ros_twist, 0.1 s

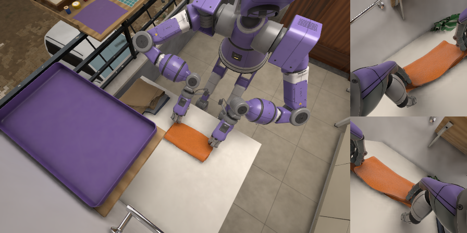R 422 -89 837, 12 3 -99, 99 -2 12, 37, tips 15 21 125, 21 73 125, 4 72 125, -13 73 121. L 430 112 838, 12 -4 -99, -99 1 -12, 37, tips 15 -21 125, 21 -73 125, 4 -73 125, -13 -73 121. Base. Camera 761 106 1739, -33 -23 -92, -55 83 -1

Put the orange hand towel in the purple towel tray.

right_twist: {linear: {x: -0.041, y: -0.001, z: 0.021}, angular: {x: -0.01, y: 0.24, z: 0.17}}
right_gripper: {position: 0.036}
right_thumb: {thumb_x: 0.000, thumb_y: 0.000, thumb_z: 0.000}
right_index: {index_x: 0.000, index_y: 0.000, index_z: 0.000}
right_middle: {middle_x: 0.000, middle_y: 0.000, middle_z: 0.000}
right_ring: {ring_x: 0.000, ring_y: 0.000, ring_z: 0.000}
left_twist: {linear: {x: -0.058, y: 0.004, z: 0.020}, angular: {x: 0.02, y: 0.20, z: -0.18}}
left_gripper: {position: 0.037}
left_thumb: {thumb_x: 0.000, thumb_y: 0.000, thumb_z: 0.000}
left_index: {index_x: 0.000, index_y: 0.000, index_z: 0.000}
left_middle: {middle_x: 0.000, middle_y: 0.000, middle_z: 0.000}
left_ring: {ring_x: 0.000, ring_y: 0.000, ring_z: 0.000}
cmd_vel: {linear: {x: 0.000, y: 0.000}, angular: {z: 0.00}}
